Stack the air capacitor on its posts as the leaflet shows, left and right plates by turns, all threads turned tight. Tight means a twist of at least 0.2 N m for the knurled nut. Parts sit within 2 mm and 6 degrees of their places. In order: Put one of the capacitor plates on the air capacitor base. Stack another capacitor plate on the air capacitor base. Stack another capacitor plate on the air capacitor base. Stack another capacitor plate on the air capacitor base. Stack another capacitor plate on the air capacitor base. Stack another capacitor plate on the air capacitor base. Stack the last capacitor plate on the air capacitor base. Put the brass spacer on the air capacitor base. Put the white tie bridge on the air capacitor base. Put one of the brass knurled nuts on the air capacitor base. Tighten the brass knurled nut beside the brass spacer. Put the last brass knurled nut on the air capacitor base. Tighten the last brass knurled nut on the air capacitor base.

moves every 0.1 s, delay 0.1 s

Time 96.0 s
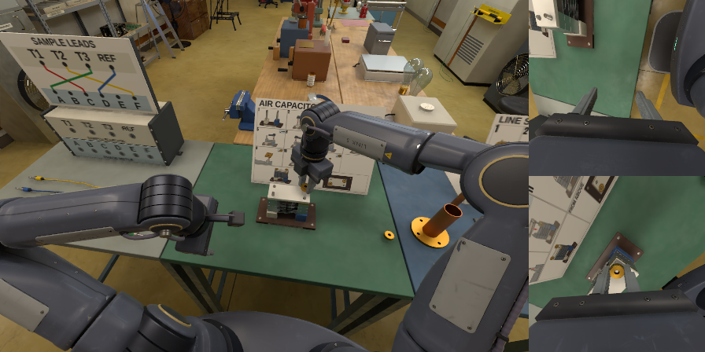C547 R531626355500600500538500407024e578551294 L470621314508595529487530406070e388571287

R502499498500531500500
hold
hold
hold
R500499499
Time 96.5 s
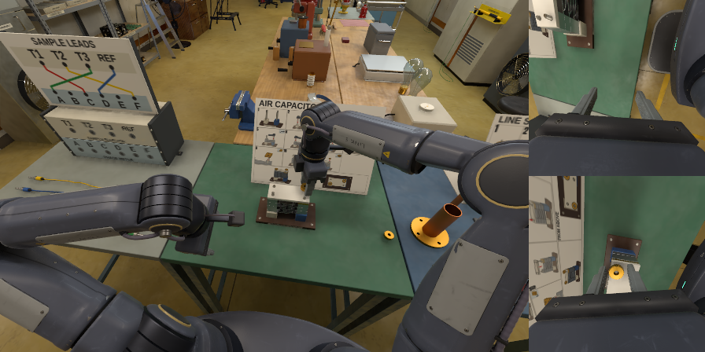C547 R531626355500600500512500401037e576550293 L470621314508595529487530406070e388571288

R500499499500497500500
R500499499500481500500
R500499499500463500500
R500500499500449500500
R501500499500441500500
R501499499500439500500
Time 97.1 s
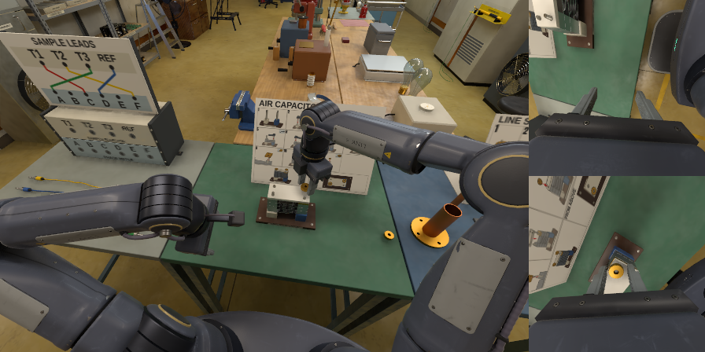C547 R531626355500600500555500416037e578552294 L470621314508595529487530406070e388572288

R500499499500438500500
R500500499500438500500
R501500499500438500500
R501499499500437500500e512514509
R500499499500438500500
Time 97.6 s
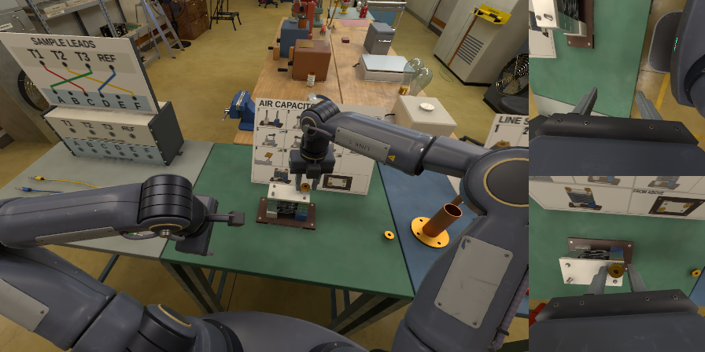C547 R531626355500600500598500522037e585559298 L470621314508595529487530406070e388571287

R500500499500437500500
R501500499500438500500
R501499499500439500500
R500499499500439500500
R500500499499439500500
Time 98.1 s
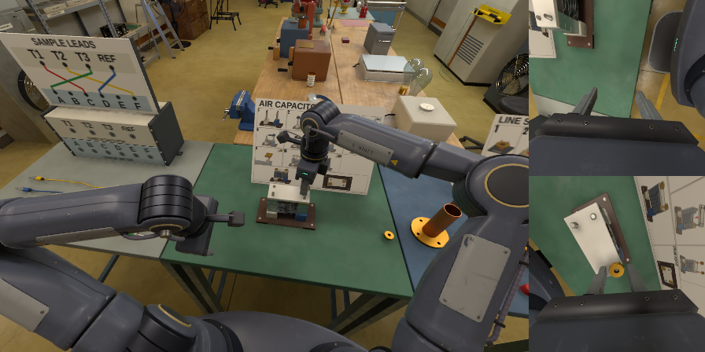C547 R531626355500600500522500598037e589566302 L470622314508595529487530406070e388572287

R500500499499438500500
R501500499500438500500
R501499498500437500500e507517508
R500499498500437500500
R500500499500439500500
